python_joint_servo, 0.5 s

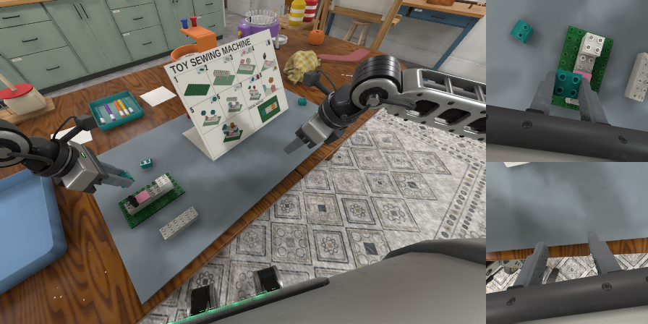R joints 53 73 -56 131 -108 72 21, 394 -227 153, 35 24 -90, 57 -82 0, 54. L joints 59 67 -68 117 -99 65 -11, 421 218 107, 22 -34 -91, -85 -53 0, 31. Torso joints 377. Base. Head -14 52. Camera 113 -18 483, 60 -15 -79, -24 -97 0
right.servo_j([0.917, 1.267, -0.969, 2.290, -1.884, 1.253, 0.368])
right.gripper.move(0.054)
left.servo_j([1.026, 1.171, -1.191, 2.043, -1.735, 1.138, -0.196])
left.gripper.move(0.031)
torso.move(0.377)
base.move(0.000, 0.000, 0.000)
head.move(-0.241, 0.908)

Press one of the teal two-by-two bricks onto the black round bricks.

right.servo_j([0.916, 1.267, -0.970, 2.291, -1.885, 1.253, 0.370])
left.servo_j([0.941, 1.280, -1.230, 2.148, -1.768, 1.033, -0.240])
left.gripper.move(0.000)
